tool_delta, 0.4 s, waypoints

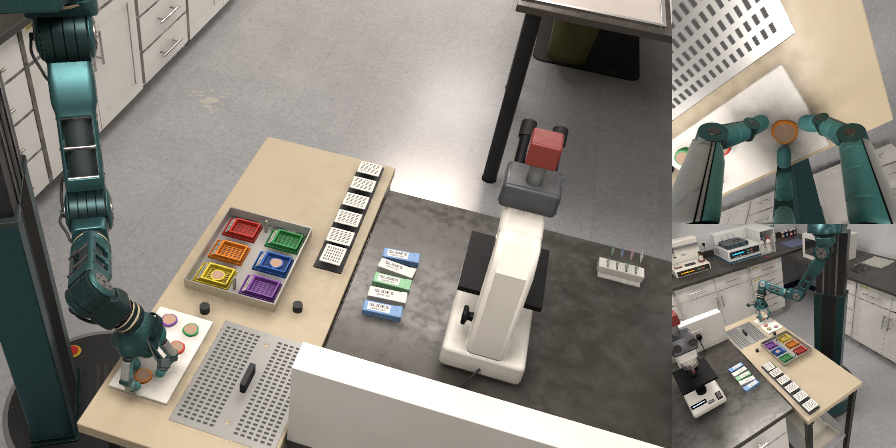R -278 1221 903, 0 100 0, -98 0 -19, 41, tips 0 -29 152, 25 14 152, -25 15 152. Base. Camera 2136, 5 66 75, 100 -8 0

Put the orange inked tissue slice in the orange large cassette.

R500500502500500500490t500506500i496498500m504498500 B500500500
